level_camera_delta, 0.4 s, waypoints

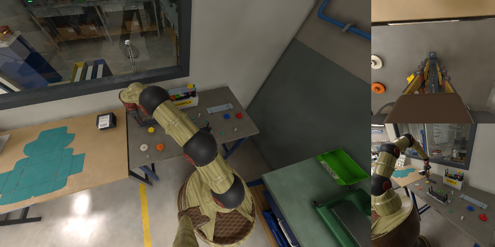R -360 830 550, 1 100 0, -27 0 96, 20. Base. Camera 891, 0 84 54, 100 -1 0

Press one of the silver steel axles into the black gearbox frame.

R500499500500499500480 B500500500
